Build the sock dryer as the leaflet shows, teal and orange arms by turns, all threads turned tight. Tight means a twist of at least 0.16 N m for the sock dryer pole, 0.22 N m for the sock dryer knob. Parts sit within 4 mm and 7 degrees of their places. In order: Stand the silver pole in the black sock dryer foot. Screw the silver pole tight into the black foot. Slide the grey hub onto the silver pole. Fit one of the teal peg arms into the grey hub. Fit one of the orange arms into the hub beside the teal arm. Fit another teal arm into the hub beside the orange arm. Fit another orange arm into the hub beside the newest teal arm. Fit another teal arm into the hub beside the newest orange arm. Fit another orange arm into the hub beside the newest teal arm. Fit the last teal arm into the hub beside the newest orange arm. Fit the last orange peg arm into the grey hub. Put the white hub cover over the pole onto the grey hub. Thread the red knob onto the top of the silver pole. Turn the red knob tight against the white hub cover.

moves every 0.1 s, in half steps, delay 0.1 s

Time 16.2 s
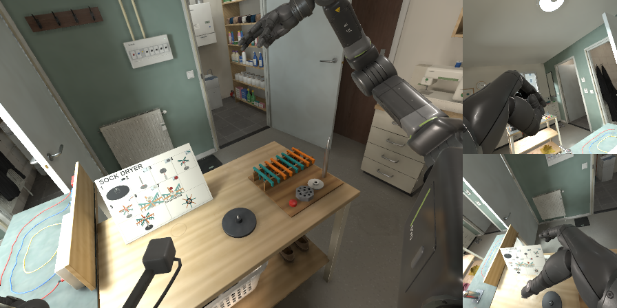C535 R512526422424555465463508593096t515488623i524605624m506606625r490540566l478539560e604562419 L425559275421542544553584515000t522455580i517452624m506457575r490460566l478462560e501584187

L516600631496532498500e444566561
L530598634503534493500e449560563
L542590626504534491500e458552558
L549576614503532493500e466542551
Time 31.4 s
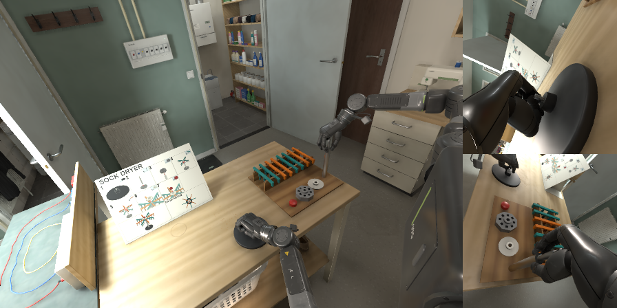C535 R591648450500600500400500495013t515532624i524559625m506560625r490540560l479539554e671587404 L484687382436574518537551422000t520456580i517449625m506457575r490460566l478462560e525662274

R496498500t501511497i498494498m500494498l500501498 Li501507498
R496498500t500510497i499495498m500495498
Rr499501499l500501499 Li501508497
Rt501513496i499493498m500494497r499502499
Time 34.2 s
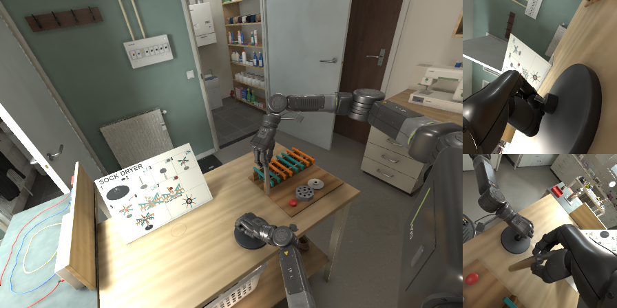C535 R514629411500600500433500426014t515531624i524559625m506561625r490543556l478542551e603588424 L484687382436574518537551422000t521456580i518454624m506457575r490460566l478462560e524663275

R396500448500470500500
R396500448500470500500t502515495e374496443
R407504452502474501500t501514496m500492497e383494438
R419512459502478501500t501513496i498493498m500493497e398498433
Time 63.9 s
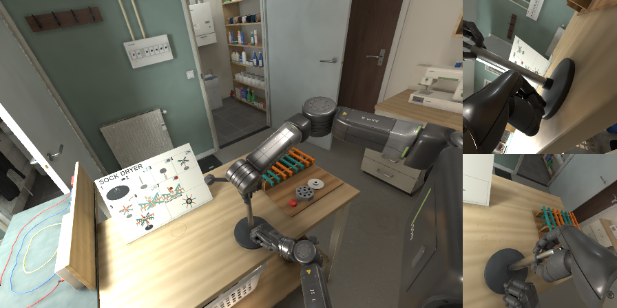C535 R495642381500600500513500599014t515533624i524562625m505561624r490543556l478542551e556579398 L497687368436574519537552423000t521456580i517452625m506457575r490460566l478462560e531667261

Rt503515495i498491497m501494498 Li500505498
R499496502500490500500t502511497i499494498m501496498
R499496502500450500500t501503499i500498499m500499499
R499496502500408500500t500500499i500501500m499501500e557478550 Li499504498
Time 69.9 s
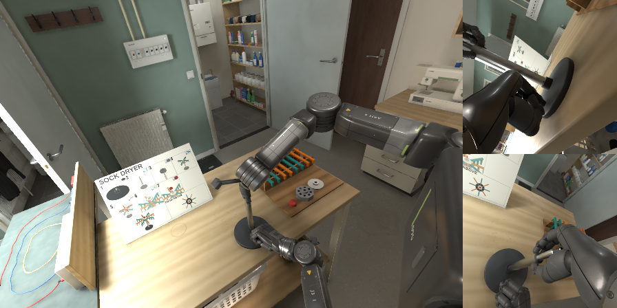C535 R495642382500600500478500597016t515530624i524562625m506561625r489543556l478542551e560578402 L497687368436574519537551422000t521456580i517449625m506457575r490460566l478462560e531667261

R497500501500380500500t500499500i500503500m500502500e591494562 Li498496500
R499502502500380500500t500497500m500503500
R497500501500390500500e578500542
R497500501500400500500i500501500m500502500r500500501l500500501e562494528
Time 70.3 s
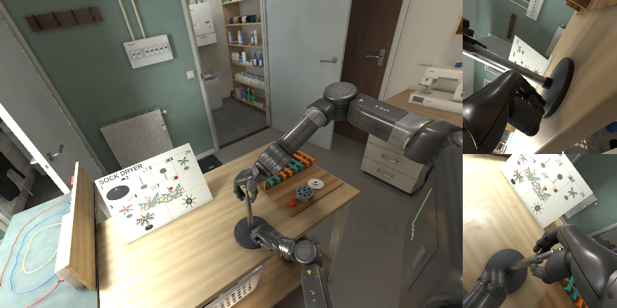C535 R495642381500600500413500549021t515529624i524565625m506565625r489543556l478542551e577576414 L497687368436574519537551422000t521456580i517450625m506457575r490460566l478462560e531667261

R497500501498408499500r500500503l501498503
R497502501498416499500i499501500m500501500r500499503l501498505
R497502503498422499500r500498506l500499503
R495500502500426500500r500499504l500500502
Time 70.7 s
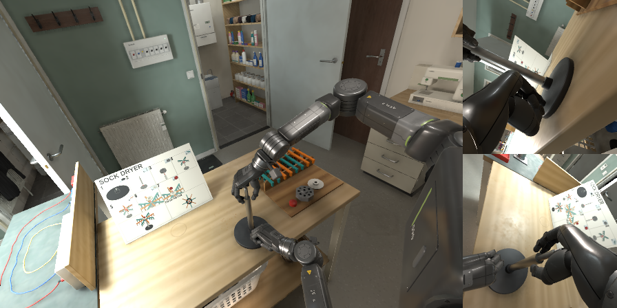C535 R495642381500600500401500489024t515527624i524566625m506566625r490542559l478540555e587576418 L497687368436574518537551422000t521456580i517450625m506457575r490460566l478462560e531667261

R495500502500426500500t500499500r500501504l500500502e500546504
R495500502500422500500r500500502e487568499 Le497504501
R497502501500416500500r500500502e477588493
R496500500500404500500l501500502e451582477
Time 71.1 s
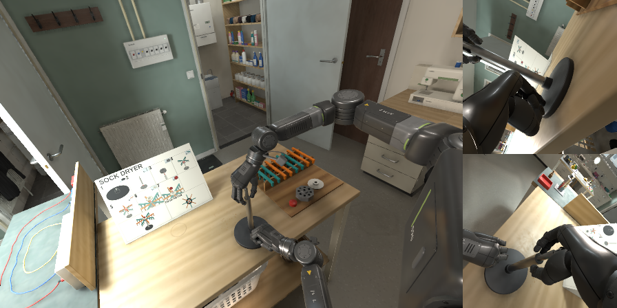C535 R495642382500600501419500441025t515527624i523567625m506567625r490541564l478540557e587585419 L498687368436574518537551423000t521456580i517449625m506457575r490460566l478462560e531668261

R497504501500396500500r500500502
R496502498498422499500
Rr500499501l500500501
R498500499500492500500l500499501
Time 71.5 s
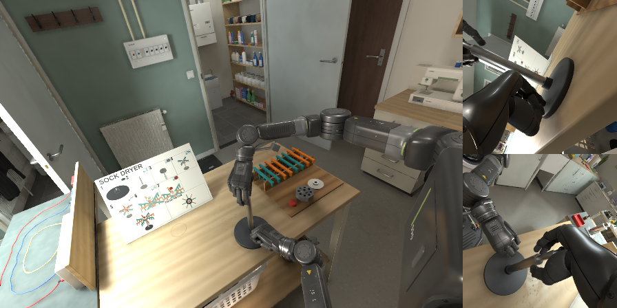C535 R494642381500600499465499406025t515527624i523567625m506567625r490541566l479540559e576596414 L497687368436574519537551422000t521456580i517450625m506457575r490460566l478462560e531667261

hold
hold
R497500501501504498500t500504501i500496500m500495500
R497500501501516498500
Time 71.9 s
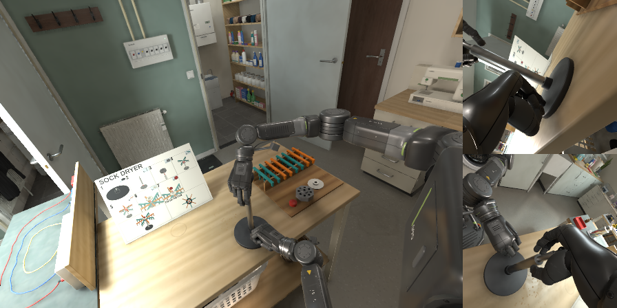C535 R495642381500600499466499406025t515527624i523566625m506567625r490540566l478539560e575597413 L497687368436574518537551422000t521456580i517450625m506457575r490460566l478462560e531667261

R497500503502552501500t500504500i500495500
R497500501502586501500t501505499i500499500m500498499e562476533
R500500500499596502500t502514495i499495498m499494497r500500498l501501498
R498498499497590501500t503522492i499491496m499490495r500500497e543456521
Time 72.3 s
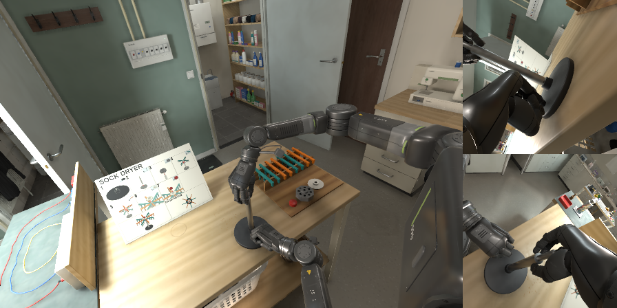C535 R494642382500600501431501427017t514530624i523562625m506562625r490540566l478539560e582595417 L497687368436574518537551422000t521456580i517450625m506457575r490460566l478462560e531667261

R498498499497584501500t503520493l501501497 Li498495500
R496498498498582499500t503522491i498489496m500489495r500500497
R496498498498582499500t503525490i498488496m500487494r500500497l501500498e500464500
R496498498500582500500l500500498 Le500492500
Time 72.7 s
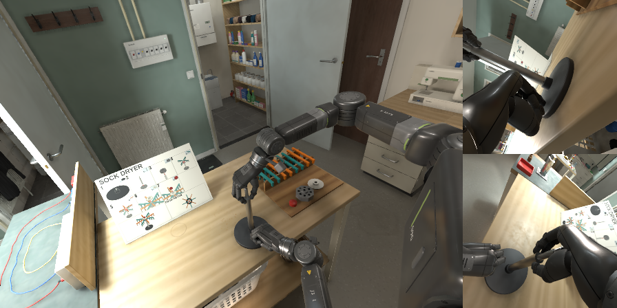C535 R495642382500600500403500477013t514533623i523562624m506562625r490540562l479540556e589587420 L497687368436574518537551423000t521456580i517449625m506457575r490460566l478462560e530668261

R496498498500586500500t504525490i498486496m499485494r500500497l500500498e469480487
R496498498500596500500t504524491i498487496m499486494l500500498
R496498500501606498500t504521492i498489496m499488495r500501497l500501498
R496498500501614498500t503518494i498491497m500490496r500501497l500501498e418496459 Li498496500
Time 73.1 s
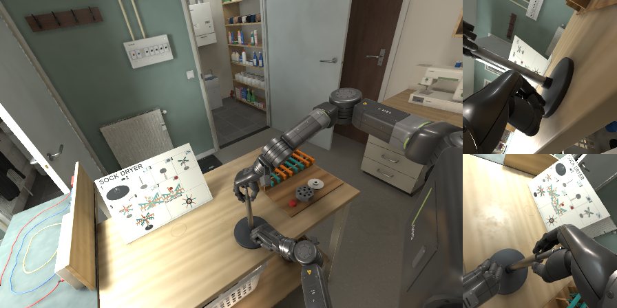C535 R495642382499600500407500537013t514533624i524561625m506562625r490540560l479540554e584583418 L498687368436574518537551422000t521456580i517449625m506457575r490460566l478462560e531667261

R496498500501618498500t502514496i498493498m500492497l500501498 Li498496500
R497498501501620498500t502511496i499495498m500494497r500501498l500501498e406506439
R497500501501622498500t502510497m500495498e410496431
R498500499499620497500t502508498i499496499r500501499e416472426 Li498496500
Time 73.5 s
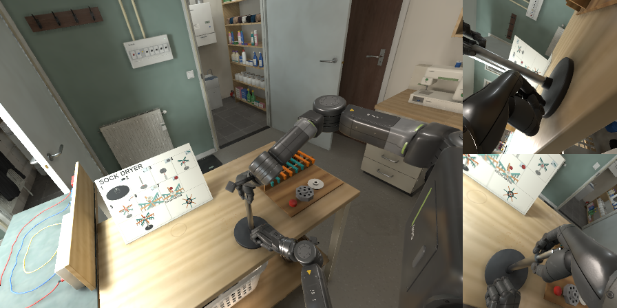C535 R494642382499600500462500593014t515532624i524561625m506562625r490541557l478541551e568583409 L497687368436574518537551422000t521456580i517449625m506457575r490460566l478462560e531667261

R500498500501592498500t502510497i499495498m500494497r500502499
R500496500501548498500t502516495i498492498m500491497
Ri498491497m500491496e491494490 Li498497500
R500498500499502497500t502517494i498491497m500491496
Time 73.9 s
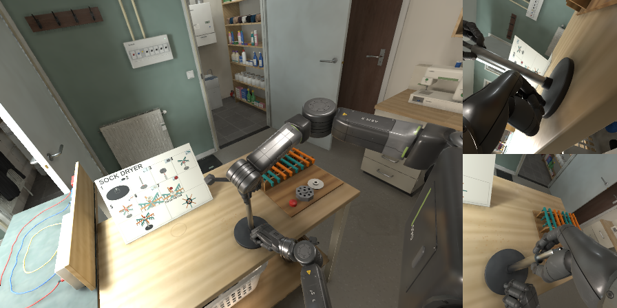C535 R494642382499600500513500599014t515532624i524561625m506561625r490543556l478542551e556580398 L497687368436574519537551422000t521456580i517449625m506457575r490460566l478462560e531667261

Rt502517495
Rt502516495i499492497
R500498500500490500500t501511497i499494498m499494498
R499498502500450500500t500503499i500498499m500498499
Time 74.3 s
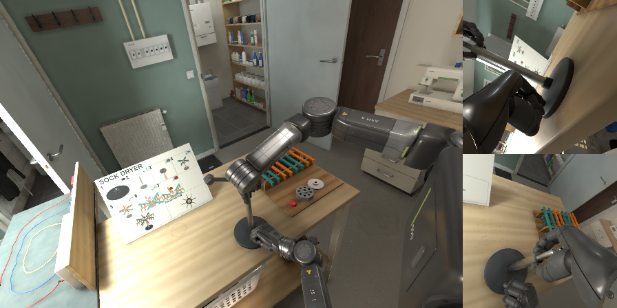C535 R494642381500600500513500599014t515532624i524561625m507561625r490543556l478542551e556580398 L497687368436574519537551422000t521456580i517449625m506457575r490460566l478462560e531667261

R499498502500408500500t500499500i500501500m500501500
R499498502500386500500t499499500i500501500e578478563
R500498500500380500500t500498500i499502500m500502500
R498500499500380500500t500498500i499502500m500502500e592494560
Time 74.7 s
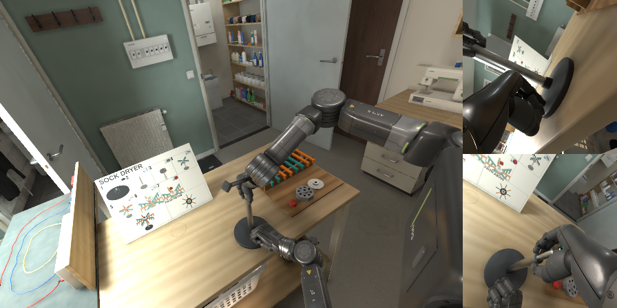C535 R494642382500600500452500588018t515530624i524563625m507563625r490543556l478542551e565577406 L497687368436574519537551422000t521456580i517449625m506457575r490460566l478462560e531667261

R497502501500382500500t500498500i500503500m500503500
R497500501500392500500i500502500e573500537
R497500501498402499500i500501500m500502500r500499501l500500501e557490524
R497500501498410499500t500499500r500498504l501498504
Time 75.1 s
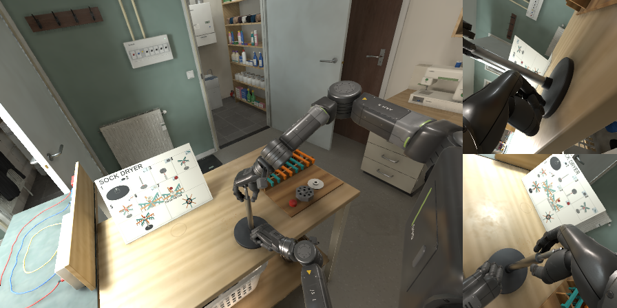C535 R495642381500600501404500528023t515528624i523566625m507566625r490543556l478542551e581576416 L497687368436574518537551422000t521456580i517449625m506457575r490460566l478462560e531667261

R497500503498420499500l500499503
R497500503497426501500t500499500i500501500r500498507l501498505 Li499497500
R495500502499428502500t500499500r500500504l500500503
R495502502500426500500r500500504l500500503e492554503
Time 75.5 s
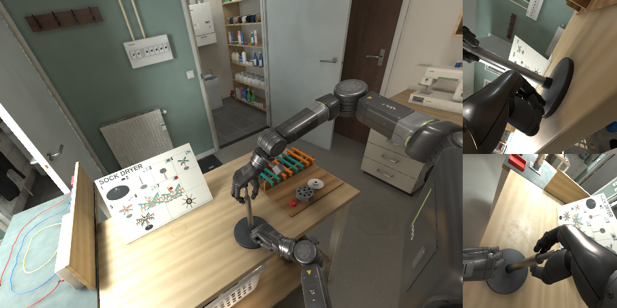C535 R495642381500600500404500473024t515528624i523566625m507567625r490541562l478540555e587577419 L497687368436574518537551422000t521456580i517449625m506457575r490460566l478462560e531667261

R495500502500422500500r500500502l500500502e481572499
R496500500500418500500r500500502e470586489 Le498500499
R498502499500402500500r500500502l501500501e450584475 Li499497500
R498498499500398500500r500500502l501500501
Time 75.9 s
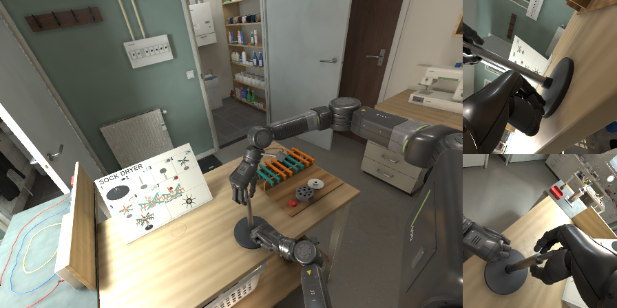C535 R495642382500600500432500426025t515527624i523567625m507567625r490541565l478540558e585590418 L497687368436574518537551422000t521456580i517449625m506457575r490460566l478462560e530668261

R498504499498432499500 Li499498500
R496500498500472500500l500499501
hold
hold
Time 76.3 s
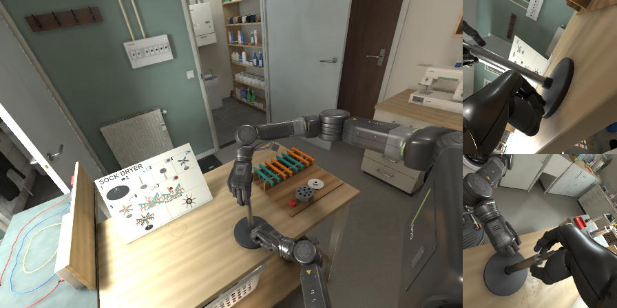C535 R494642381500600499466499406025t515527624i523567625m507567625r490541566l479539559e575597413 L497687368436574519537551422000t521456580i517450625m506457575r490460566l478462560e530667261

hold
hold
R497500501500504500500t500502500i500498500m500497500
R497500501500516500500t500504500i500496500m500495500
R497500501500550500500m500495500
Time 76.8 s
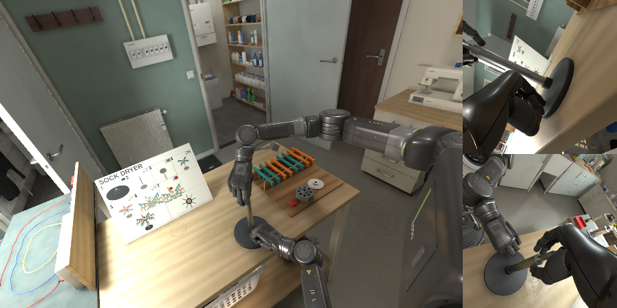C535 R495642382500600500465500406024t515527624i523567625m507566625r490541566l479539559e575597413 L497687368436574518537551422000t521456580i517449625m506457575r490460566l478462560e530667261

R497500501500586500500t500499500i500496500e562474533
R500498500500598500500t501508498i500498499m500497498r500500499
R501498498499590502500t503522492i499492497m499491495r500500497l501501498 Li499497500
R498500499500584500500t504534485i498486494m499484492
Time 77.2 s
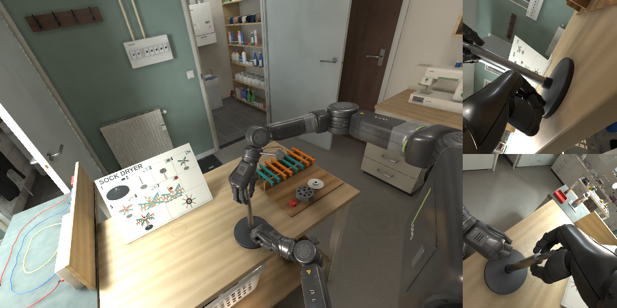C535 R494642382500600500426500433018t515529624i523562625m507562625r490541566l479539559e585593418 L497687368436574518537551422000t521456580i517450625m506457575r490460566l478462560e530667261

R496498498498580499500t504534484i498484494m499482491r500500497l501500497e512456507
R496498498498580499500t505535483i497483493m499480490r500500497l500500498
R496498498500582500500l500500498
R496498498500588500500t504532485i497485494m498481491r499500497l500500498e471480488
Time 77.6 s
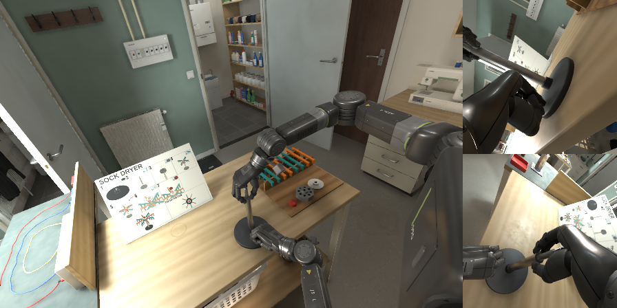C535 R495642382500600500401500484013t515533623i524561624m507562625r491541562l479539556e588585420 L497687368436574518537551422000t521456580i517449625m506457575r490460566l478462560e530667261

R496498498500596500500t504528488i498487496m498484493l500501498 Li499497500
R496498500500604500500t503524490i499489496m498486494r500500497l500501498
R497498501500612500500t503521492i499490497m498487495r500501497l500501498
R497498501500618500500t503518494i499491497m499489495l500501498e411500449
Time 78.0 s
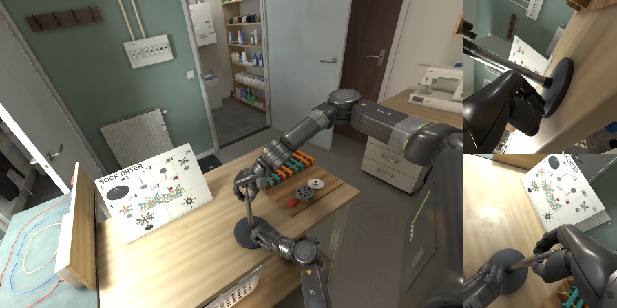C535 R495642381500600500411500546013t515534623i523561625m507563625r490540559l479540554e581583416 L497687368436574518537551423000t521456580i517449625m506457575r490460566l478462560e530668261

R497498501501620498500t503516495i498493498r500501498l500501498
R497500501499620497500t502514496m500490496r500501498e412498435
R498500499499620497500t501513496i498494498m500491497e416472426
R500498500501592498500i499494498m500492497r500501499
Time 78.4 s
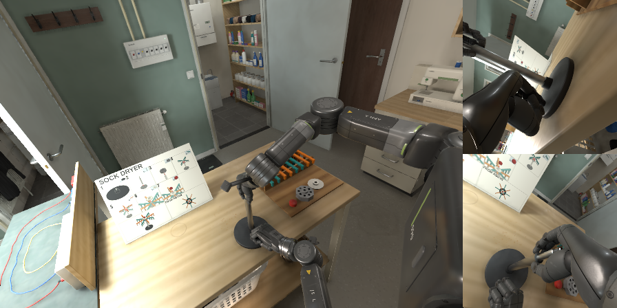C535 R494642382499600499473500596014t515533624i524561625m506562625r490542557l478541552e564584405 L497687368436574519537551422000t521456580i517449625m506457575r490460566l478462560e531667261

R500498500503544499500t501514496
Rt501514495m500491496
hold
hold
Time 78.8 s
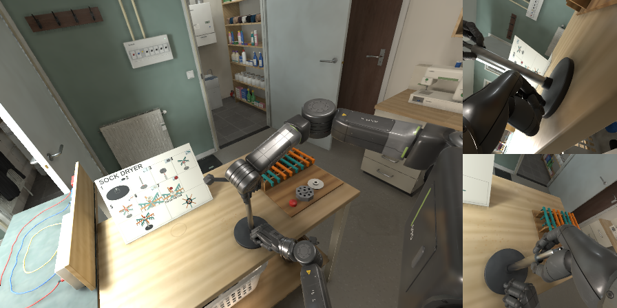C535 R494642381500600500513500599014t515533624i524562625m506562625r490542556l478542551e556581398 L497687368436574519537551422000t521456580i517449625m506457575r490460566l478462560e531667261

R499498502500454500500t501510497i499495498m500494497e527482524
R499498502500408500500t500503499i500499499m500498499
R500498500500382500500t500499500i500501500m500501500e576474562
R500498500498378499500t500499500i500501500m500501500 Li499498500
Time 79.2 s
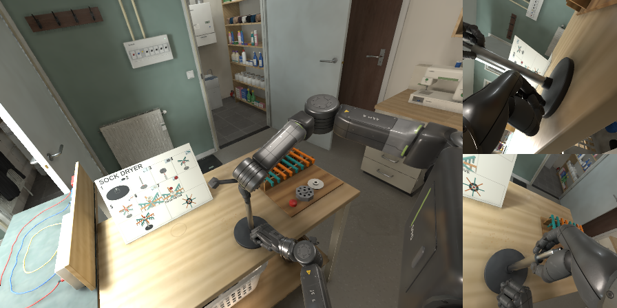C535 R494642382500600500484500599015t516532624i524562625m506562625r490542556l478542551e561578402 L497687368436574519537551422000t521456580i517449625m506457575r490460566l478462560e531667261

R499498502498380499500t499498500i500502500m500502500e590496560 Li499498500
R499500502500382500500t499498500i500502500m500502500 Li499498500
R498500499499390502500t499497500i500503500m500503500e580504542 Li499498500
R498500499499400502500t500498500i500501500m500502500e562494528 Li499498500
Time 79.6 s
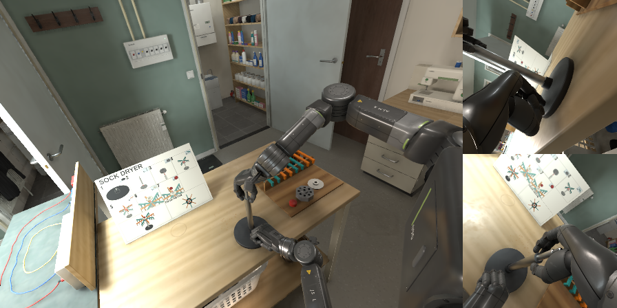C535 R495642382501600500416500555019t515530624i524564625m506565625r490542556l478542551e578577414 L497687368436574518537551422000t521456580i517449625m506457575r490460566l478462560e530667261

R497500501498410499500t500499500 Li499498500
R497502503498418499500r500499501l500499501 Li499498500
R495500502498424499500t500499500r500498502l501498502 Li499498500
R495500502499426502500i500501501r500497503l501498503 Li499498500
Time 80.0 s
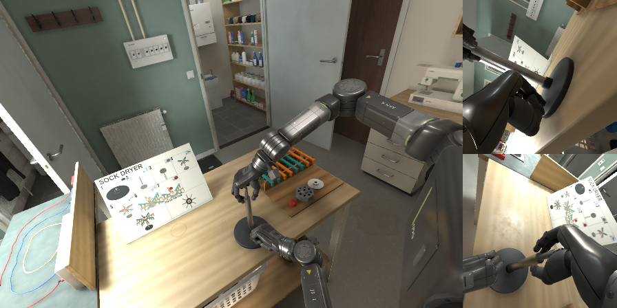C535 R495642381501600500400501493023t515528624i524566625m506567625r490542556l478541551e587577418 L497687368436574518537551422000t521456580i517449625m506457575r490460566l478462560e531666261

R496500500499426502500r500499505l501499505 Li499498500
R497500501500424500500t500499501e486570498 Li499498500
R496500498500418500500r500499503e470586489
R498502499500404500500r500500502l500500502e447584476
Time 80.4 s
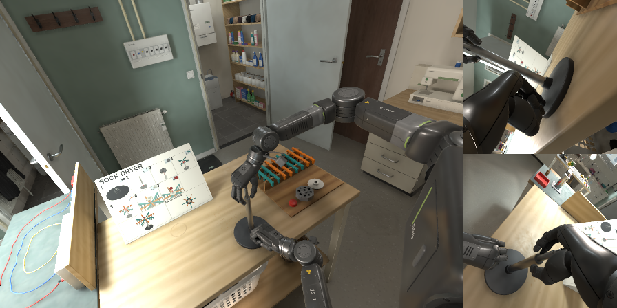C535 R494642382500600500417500445024t515527624i524567626m506567625r490540561l479539556e586585419 L497687368436574518537551423000t521456580i517449625m506457575r490460566l478462560e530667261

R497498501500398500500r500500502l500500502
R498502499500428500500r500500502
R496498498499466502500r500500502l500500502
Li499498500
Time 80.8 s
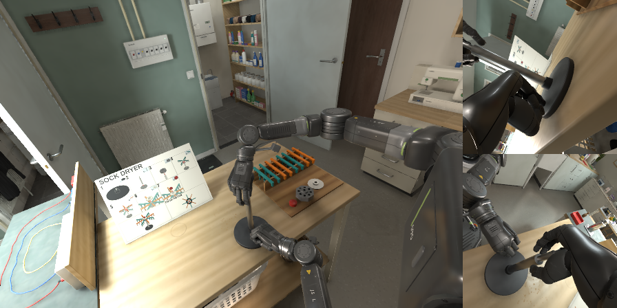C535 R494642382500600500463500407025t515527625i524567626m506567625r490540564l479539558e576597414 L497687368436574518537551423000t521456580i517449625m506457575r490460566l478462560e530667261

Rr500501501 Li499498500
Rr500501501
hold
R497500501501502498500t500504500i500496500m500497500
R497500501501506498500t500506499i499497499m500498499
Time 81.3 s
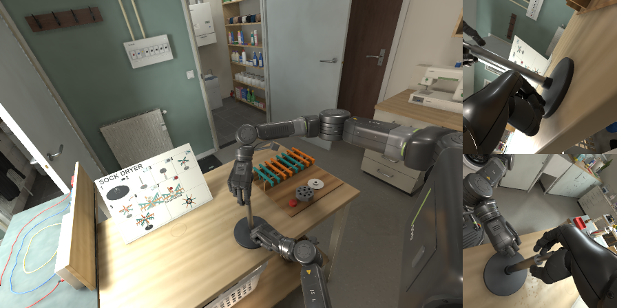C535 R495642381499600499466499406025t515527625i524567626m506567625r491540566l479539560e575597413 L497687368436574518537551423000t521456580i517449625m506457575r490460566l478462560e530667261

R498500499500516500500t502519494i498490497m500491497r500500498l500500498
R498500499502550501500t504533486i497484494m499485493r500500497l501500497
R498500499500584500500t505540479i497481492m499482491e560476532
R499498497500596500500m499484492r499500497l501501497 Li499498500
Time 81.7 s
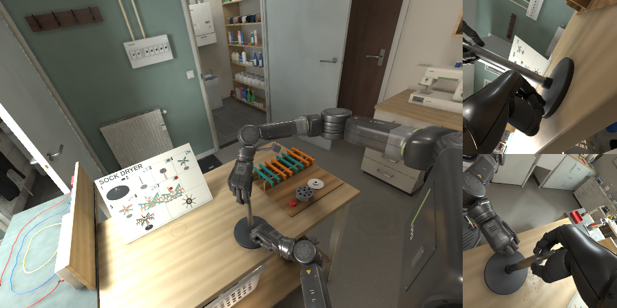C535 R495642382500600500452500412014t515532624i523561624m506562624r491541564l479539558e579596415 L497687368436574518537551423000t521456580i517450625m506457575r490460566l478462560e530667261

R499498497499590502500t505537481i498482493r499500497
R496498498499584502500t505535483i498483494m500484493l500500498
R496498498498582499500t504531485i499485494m500486493r500500497l500500498e513456505
R496500498498580499500t503526489i498488496m500488495l500500498
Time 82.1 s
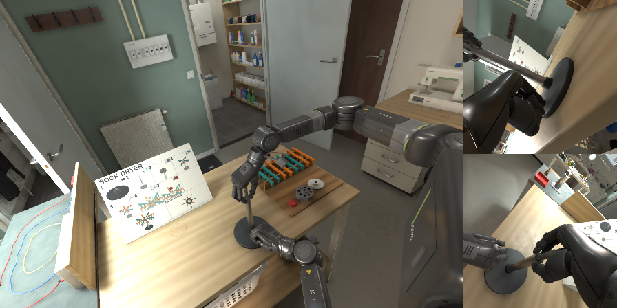C535 R495642382499600501410500457013t515534623i523561624m505562624r490540561l479540555e588590420 L497687368436574518537551423000t521456580i517449625m506457575r490460566l478462560e530667261

R496500498499582497500t503522492i499490497m500491496r500501497l500501498
R496500498501588498500t502518494i498492498m501493497l500501498
R496500500500594500500t502515495i499493498m501494498r500501498l500501498e452490480
R496500500500604500500t502512496i499494498m501495498r500501498l500501498
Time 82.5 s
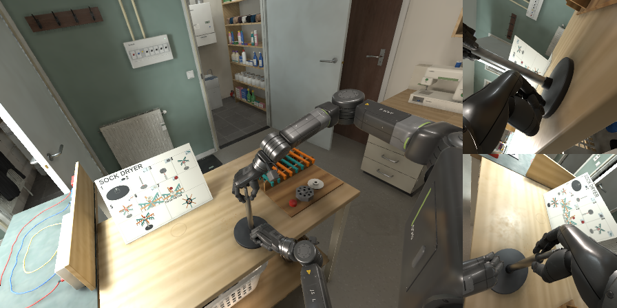C535 R495642382500600500401500512013t514533624i524561625m505562624r490541558l478541553e586584419 L497687368436574518537551422000t521456580i517449625m506457575r490460566l478462560e530667261

R497500501500612500500t502511497i499495498r500501499
R497500501501620498500t502512496i499494498m500494498r500501499e409500448
R497500501501622498500t502516495i498492497m499492497r500501500
R498500499499622497500t503519493i498491497m499491496e408496431
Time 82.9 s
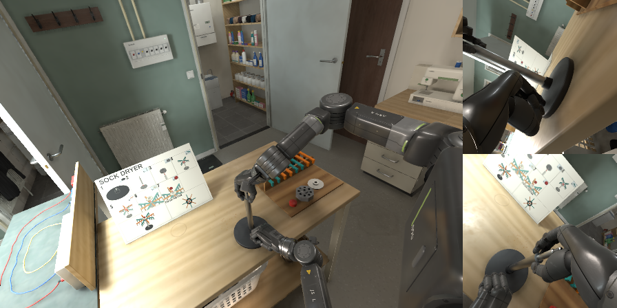C535 R494642382499600499436500576014t515533624i524561625m507563624r490542556l478542551e572584412 L497687368436574518537551422000t521456580i517449625m506457575r490460566l478462560e530667261

R500500500499618497500t503520493e416468426
R500498500501590498500t503521492i498489496m500490496e441460440
R500498500501546498500t502522492i498488496m500489496
R502498501
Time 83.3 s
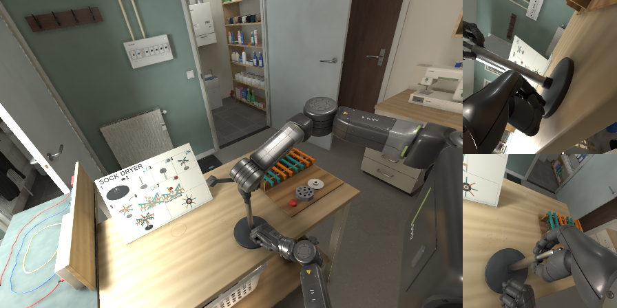C535 R494642381500600500508500600013t515533624i524561625m506562624r490543556l478542551e557580399 L497687368436574519537551423000t521456580i517449625m506457575r490460566l478462560e531667261

R502498501500502500500
Ri498489496m500490496
Rt502520493m500491496
R502498501500488500500t501513496i499493498m500494498
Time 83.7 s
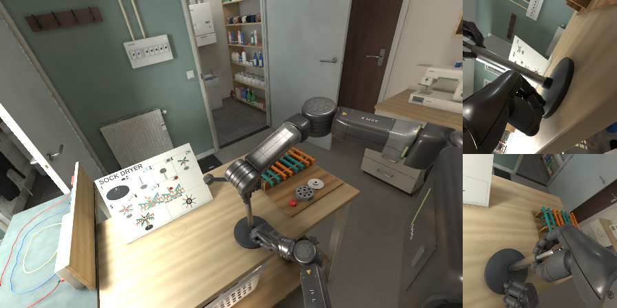C535 R494642382500600500514500599013t515533624i524561625m506562624r490543556l478542551e556579397 L497687368436574519537551423000t521456580i517449625m506457575r490460566l478462560e531667261

R500500500498448499500t500504499i499498499m500498499e531482528
R499500502498406499500t500499500i500501500m500501500
R502500501500382500500t499499500i500501500
R500500500500378500500t499498500i500502500m500502500e588486565 Li500499500
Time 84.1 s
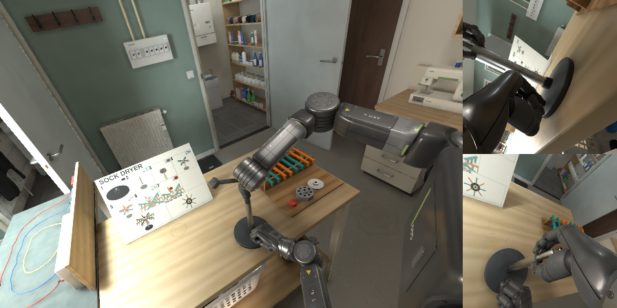C535 R494642382500600500483500599016t516532624i524562625m506563624r490543556l478542551e561577402 L497687368436574519537551423000t521456580i517449625m506457575r490460566l478462560e531667261

R500500500500378500500t499498500i500502500m500502500
R498498499500380500500t500498500i500502500m500503500e590500553
R498498499499390502500
R498498499497400501500e562494528
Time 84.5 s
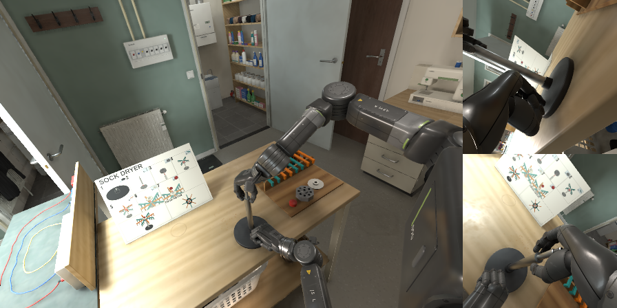C535 R495642382501600501415500553021t515529624i524565625m506565625r490543556l478542551e578575414 L497687368436574518537551422000t521456580i517449625m506457575r490460566l478462560e530667261

R497500501498410499500i500499500
R495498502499418502500i500499500
R495500502499424502500 Li500499500
R495498502499426502500t500499500i500501500r500499502l500499501
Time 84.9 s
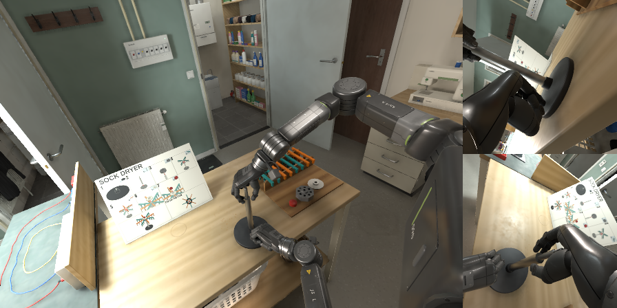C535 R495642381501600501400501492022t515529624i524565625m506567625r490543556l478542551e587575418 L497687368436574518537551423000t521456580i517449625m506457575r490460566l478462560e531666261

R496500500500424500500t500498500l500498504e494564504
R496500500500420500500r500498506l501497504e487578499
R498502499500414500500i499501500r500499504l501499505e466590488 Li500500499
R497498501500400500500
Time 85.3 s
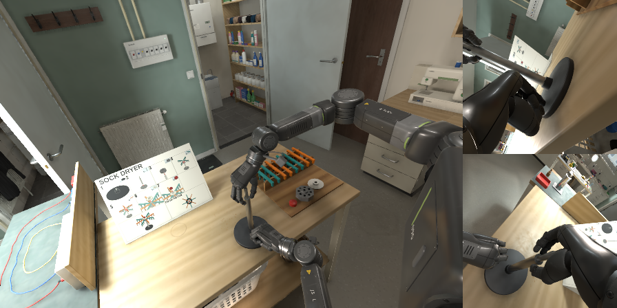C535 R495642382500600500418501443024t515527624i524566625m506567625r490541559l478540554e586586419 L497687368436574518537551423000t521456580i517449625m506457575r490460566l478462560e531667261

R500504500500400500500r500500502l500500503
R498500499499436502500i500501500r500500502l501499502
R498506499l500500502
R499504502501496498500r500500502l500500502
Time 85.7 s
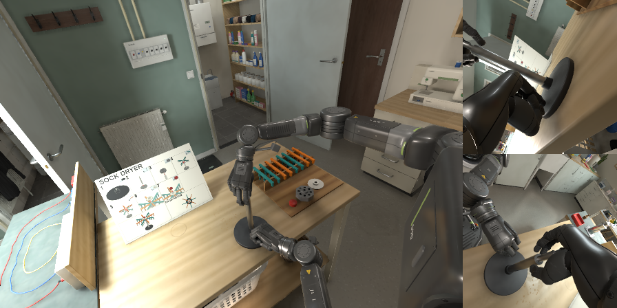C535 R495642382500600499464499407025t515527624i523567625m506567625r490541563l478539558e576596414 L497687368436574519537551423000t521456580i517450625m506457575r490460566l478462560e531667261

Rr500500502 Li500499500
hold
Rr500500501
Rr500500501
hold
